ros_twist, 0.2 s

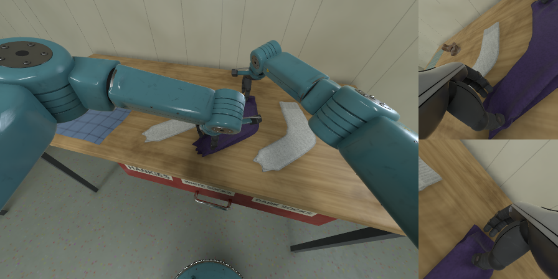R 788 -157 833, 0 0 -100, 100 -7 0, 47, tips 15 16 124, 21 77 125, 4 77 126. L 529 4 833, 0 0 -100, -89 -45 0, 47, tips 15 -16 124, 21 -77 125, 4 -78 125. Base. Head 0 50. Camera 211 0 1211, 64 0 -77, 0 -100 0

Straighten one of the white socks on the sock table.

right_twist: {linear: {x: 0.001, y: 0.005, z: 0.118}, angular: {x: 0.00, y: 0.00, z: 0.00}}
right_gripper: {position: 0.047}
right_thumb: {thumb_x: 0.000, thumb_y: 0.000, thumb_z: 0.000}
right_index: {index_x: 0.000, index_y: 0.000, index_z: 0.000}
right_middle: {middle_x: 0.000, middle_y: 0.000, middle_z: 0.000}
left_twist: {linear: {x: -0.001, y: 0.000, z: 0.120}, angular: {x: 0.00, y: 0.00, z: 0.00}}
left_gripper: {position: 0.047}
left_thumb: {thumb_x: 0.000, thumb_y: 0.000, thumb_z: 0.000}
left_index: {index_x: 0.000, index_y: 0.000, index_z: 0.000}
left_middle: {middle_x: 0.000, middle_y: 0.000, middle_z: 0.000}
cmd_vel: {linear: {x: 0.000, y: 0.000}, angular: {z: 0.00}}
head: {pan: 0.00, tilt: 0.00}
